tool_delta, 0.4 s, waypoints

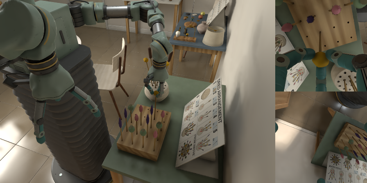R -203 364 329, 0 100 0, 45 0 89, 142, tips 0 -82 147, 71 41 147, -71 41 147. L 68 608 680, -6 100 -4, -98 -6 17, 21, tips 0 17 146, 17 -10 146, -17 -10 146. Base. Camera 862, -2 66 75, 100 4 0

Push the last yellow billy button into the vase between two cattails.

R500500500 L502501483500500500484t500488495i487508493m513509492
